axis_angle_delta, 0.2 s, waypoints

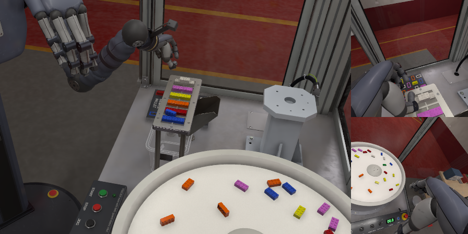R 610 -10 1382, 0 0 -100, 100 0 0, 96, tips 15 -12 123, 21 106 124, 4 106 125, -13 107 122, -28 104 102. L 344 501 1041, 32 38 -87, 64 -77 -10, 13, tips 17 -27 106, 17 -67 108, 6 -43 74, -10 -40 66, -22 -39 60. Base. Camera 1146 -297 1721, -55 56 -62, 68 73 6

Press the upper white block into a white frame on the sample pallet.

right position: 0.0 0.0 0.0
left position: 3.1 1.6 -2.0; rotation: -0.95 0.05 -0.31 8.3; gripper: 1.4; thumb: 0.0 0.0 0.1; index: 0.0 0.0 0.0; middle: 0.0 0.0 -0.1; ring: 0.0 0.0 -0.1; little: 0.0 0.0 0.0
base: 0.0 0.0 0.0
